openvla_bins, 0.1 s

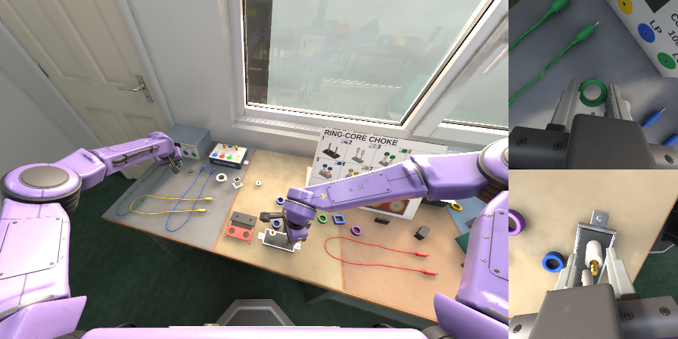R 118 226 575, 0 68 73, 14 73 -67, 34. L -382 -25 817, -17 33 93, 91 -31 28, 35. Base. Head 0 47. Camera 1391, 0 -68 -73

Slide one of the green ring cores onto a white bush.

135 118 125 128 128 128 106 142 131 116 128 133 134 67 128 128 128 128 128
